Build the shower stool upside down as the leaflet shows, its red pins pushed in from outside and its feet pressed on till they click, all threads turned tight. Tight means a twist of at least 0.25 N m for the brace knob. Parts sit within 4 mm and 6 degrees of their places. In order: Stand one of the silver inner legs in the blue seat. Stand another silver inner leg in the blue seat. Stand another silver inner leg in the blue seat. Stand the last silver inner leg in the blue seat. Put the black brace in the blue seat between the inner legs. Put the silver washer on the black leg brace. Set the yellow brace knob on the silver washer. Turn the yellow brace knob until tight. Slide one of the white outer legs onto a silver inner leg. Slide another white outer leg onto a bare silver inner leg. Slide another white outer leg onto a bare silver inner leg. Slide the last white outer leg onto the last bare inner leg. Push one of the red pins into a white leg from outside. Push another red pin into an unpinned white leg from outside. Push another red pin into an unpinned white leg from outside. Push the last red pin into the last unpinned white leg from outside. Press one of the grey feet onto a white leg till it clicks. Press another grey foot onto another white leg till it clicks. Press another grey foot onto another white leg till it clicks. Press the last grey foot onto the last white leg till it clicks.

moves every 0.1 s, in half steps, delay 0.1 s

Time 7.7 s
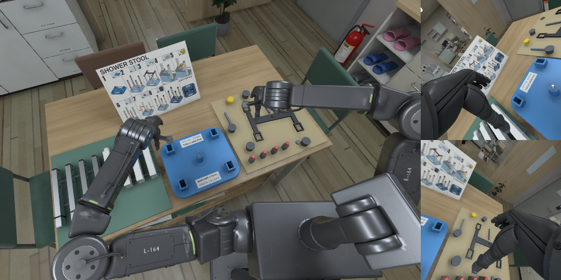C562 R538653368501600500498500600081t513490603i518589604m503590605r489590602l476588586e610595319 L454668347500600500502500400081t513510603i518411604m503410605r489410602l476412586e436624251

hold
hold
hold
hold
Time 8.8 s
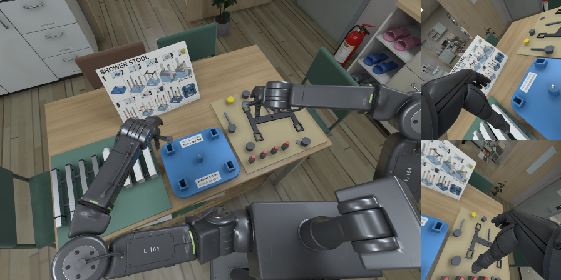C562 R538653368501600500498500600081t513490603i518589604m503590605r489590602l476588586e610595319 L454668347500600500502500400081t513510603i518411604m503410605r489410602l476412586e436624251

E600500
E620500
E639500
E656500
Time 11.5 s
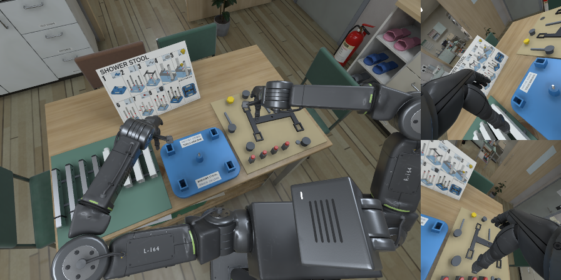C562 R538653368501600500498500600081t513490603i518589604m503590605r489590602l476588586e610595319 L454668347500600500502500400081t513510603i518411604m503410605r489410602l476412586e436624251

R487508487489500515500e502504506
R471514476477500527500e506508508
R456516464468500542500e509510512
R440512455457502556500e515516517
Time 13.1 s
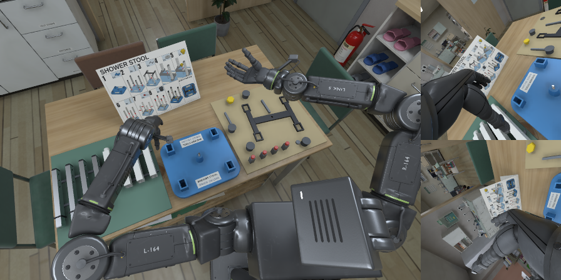C562 R530623402438448558463585537081t513490603i518589604m503590605r489590602l476588586e630615333 L454668347500600500502500400081t513510603i518411604m503410605r489410602l476412586e436624251

R826618647370654611500e580548496
R859620591373658635500e599546479
R864606533386660656500e612542460
R838580484407658667500e615538446
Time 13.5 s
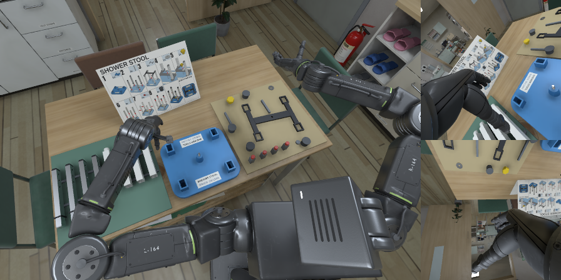C562 R583641424527494596433571523081t513490603i518589604m503590605r489590602l476588586e641621332 L454668348500600500502500400081t513510603i518411604m503410605r489410602l476412586e436624251

R790556452429650664500e607536438
R737538437446638653500e595534435
R691526432459624636500e581532436
R653516434466608618500e567530440
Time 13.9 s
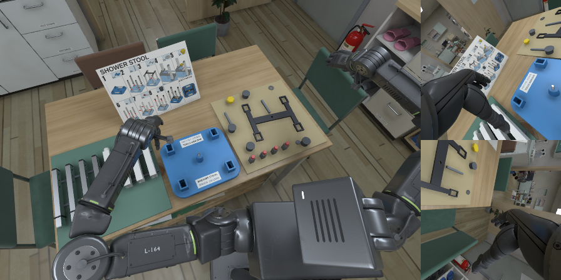C562 R632654415555574539430516569081t513490603i518589604m503590605r489590602l476588586e660628322 L454668347500600500502500400081t513510603i518411604m503410605r489410602l476412586e436624251

R621508437473590600500e553524449
R593502447478572581500
R568500458483554561500
R545498472488536541500
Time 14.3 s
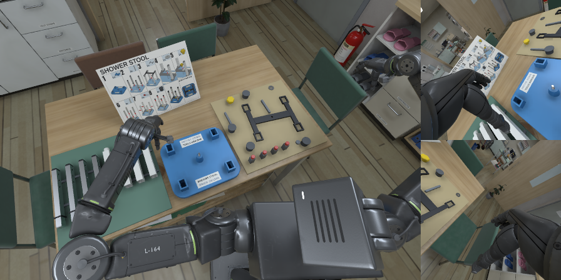C562 R652656403510599504474499596081t513490603i518589604m503590605r489590602l476588586e672634310 L454668347500600500502500400081t513510603i518411604m503410605r489410602l476412586e436624251

R523500483493520520500
hold
hold
R500498498500500500500
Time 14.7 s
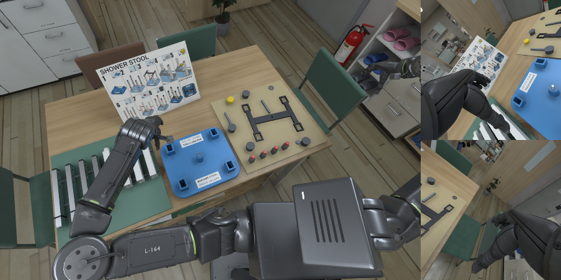C562 R655656401500600500482500598081t513490603i518589604m503590605r489590602l476588586e674634308 L454668347500600500502500400081t513510603i518411604m503410605r489410602l476412586e436624251

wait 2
R500494498 L500494498
R500482498e498482502 L500482498e500482502
R500462498e498464502 L500464498e500466502
R500444498e498450502 L500446498e500452502
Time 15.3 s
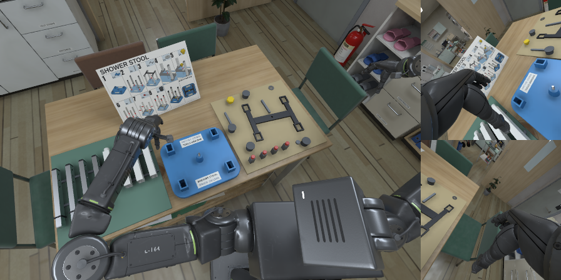C562 R655655401500600500482500598081t513490603i518589604m503590605r489590602l476588586e673634309 L454666348500600500502500400081t513510603i518411604m503410605r489410602l476412586e436623251

R500438498e498446502 L500440498e498450502
R500438498e498444502 L500438498e498448502
R500442498e498444502 L500442498e500446502
R500448498e500448500 L500448498e500448502
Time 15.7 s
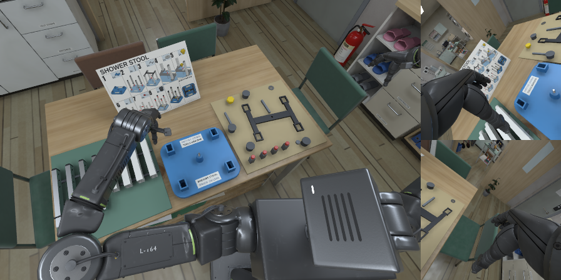C562 R655643401500600500482500598081t513490603i518589604m503590605r489590602l476588586e673622309 L454655348500600500502500400081t513510603i518411604m503410605r489410602l476412586e436612251

R500448498e500450502 L500448498e500450500
R500454498e500452500 L500454496e498450502
R502466498e502458500 L500466496e498456502
hold
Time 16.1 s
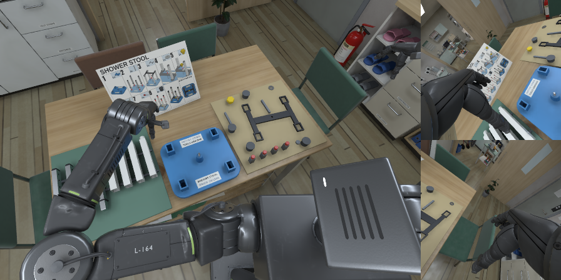C562 R655635402500600500482500598081t513490603i518589604m503590605r489590602l476588586e673614309 L454647347500600500502500400081t513510603i518411604m503410605r489410602l476412586e436604251

L502494498
hold
hold
hold
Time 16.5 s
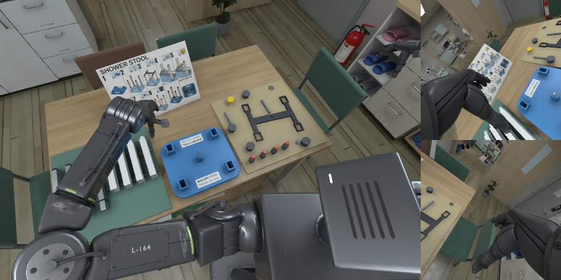C562 R655635402500600500482500598081t513490603i518589604m503590605r489590602l476588586e674613309 L454647348500600500502500400081t513510603i518411604m503410605r489410602l476412586e436602251

hold
B499502501
B497510505
B493521510
B488534516
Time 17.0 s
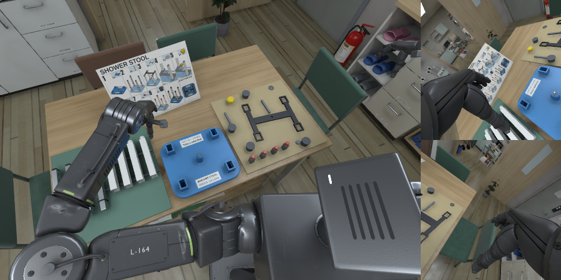C562 R651636402500600500481500598081t513490603i518589604m503590605r489590602l476588586e669613309 L451646345500600500503500400081t513510603i518411604m503410605r489410602l476412586e432602248

B484544521
R488492492 B481553526
B479558529
B478562530
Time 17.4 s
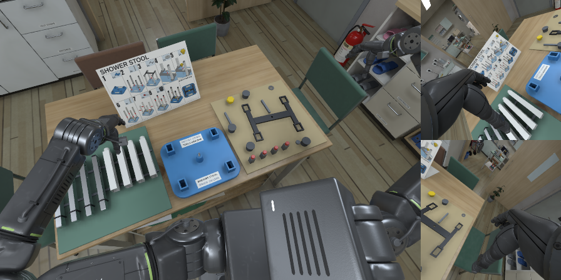C562 R622635400500600500475500597081t513490603i518589604m503590605r489590602l476588586e652613308 L426646331500600500509500400081t513510603i518411604m503410605r489410602l476412586e418602236

B477563531
B477562530
B479557528
B482551525
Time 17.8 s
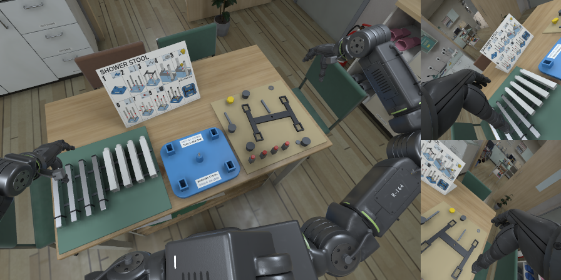C562 R583635394501600500467500594081t513490603i518589604m503590605r489590602l476588586e621613306 L394647309500600500518500402081t513510603i518411604m503410605r489410602l476412586e394602214

B485542521
B489532515
B493520510
L508496501
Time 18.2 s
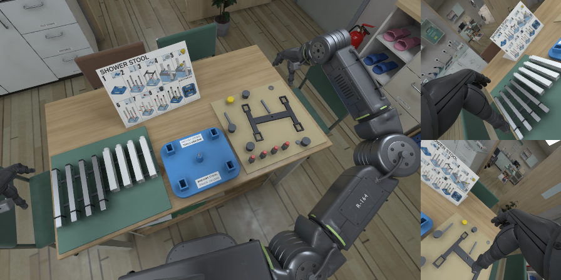C562 R558634389501600501461500592081t513490603i518589604m503590605r489590602l476588586e597613303 L373647292501600500523500403081t513510603i518411604m503410605r489410602l476412586e377602195

hold
hold
hold
hold
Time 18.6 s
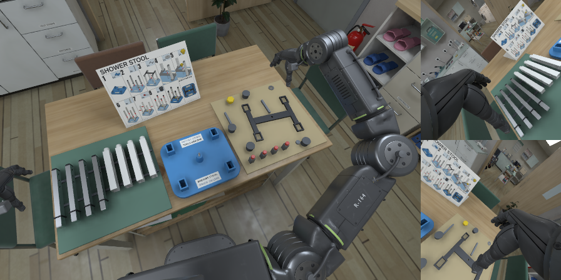C562 R559635390500600500461500592081t513490603i518589604m503590605r489590602l476588586e596613303 L374646293500600500523500403081t513510603i518411604m503410605r489410602l476412586e377602195

hold
hold
hold
hold
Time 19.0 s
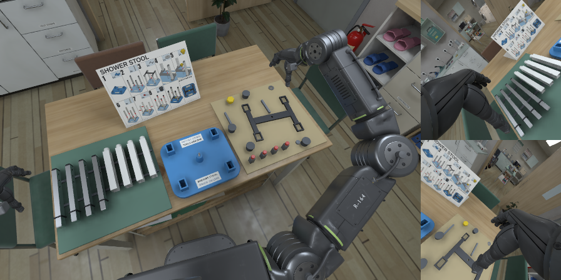C562 R558635389500600500461500592081t513490603i518589604m503590605r489590602l476588586e597613303 L374646292500600500524500403081t513510603i518411604m503410605r489410602l476412586e377602195

E492501
E473502
E444503
E412505
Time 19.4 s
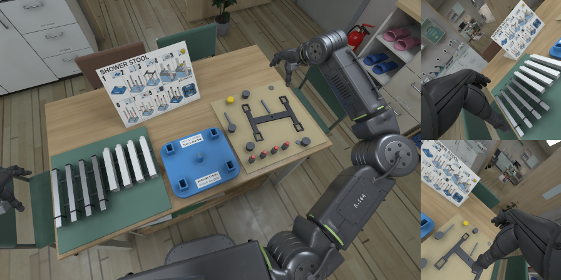C562 R558635389500600500461500592081t513490603i518589604m503590605r489590602l476588586e597613303 L374646292500600500524500403081t513510603i518411604m503410605r489410602l476412586e377602195

E382506
E358507
E343508
E336509
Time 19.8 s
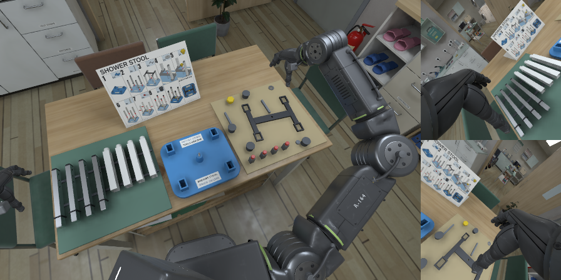C562 R558635389500600500461500592081t513490603i518589604m503590605r489590602l476588586e597613303 L374646293500600500524500403081t513510603i518411604m503410605r489410602l476412586e377602195

E339509
E352508
E373507
E402505
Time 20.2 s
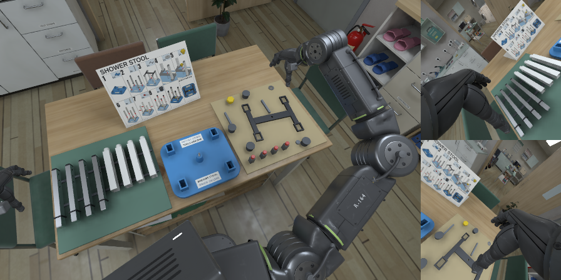C562 R558635389500600500461500592081t513490603i518589604m503590605r489590602l476588586e597613303 L374646293500600500524500403081t513510603i518411604m503410605r489410602l476412586e377602195

E435503
hold
hold
hold
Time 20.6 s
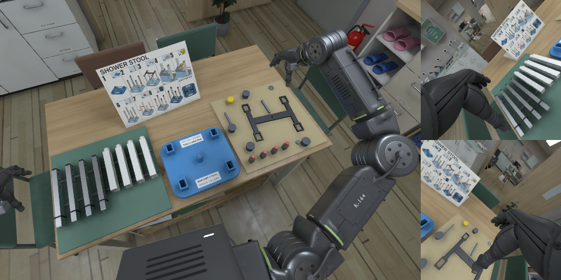C562 R558635389500600500461500592081t513490603i518589604m503590605r489590602l476588586e597613303 L374646293500600500524500403081t513510603i518411604m503410605r489410602l476412586e377602195

hold
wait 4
Li501500500r500509501l500502501
Lm501500500r500536496l502520506
Li502500500m502500500r502554473l505545497
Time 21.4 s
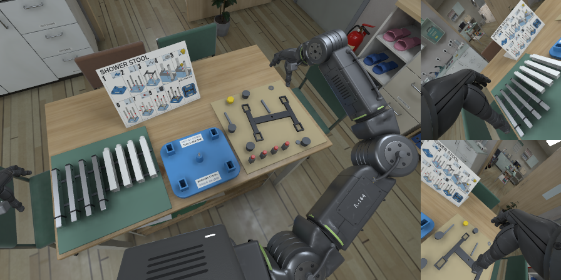C562 R558635389500600500461500592081t513490603i518589604m503590605r489590602l476588586e597613303 L374646293500600500524500403081t513510603i518411604m504410605r489424603l477418588e377602195

Lr502544457l506551473
Lr502520462l503532461
Ll502510471
Ll500500486
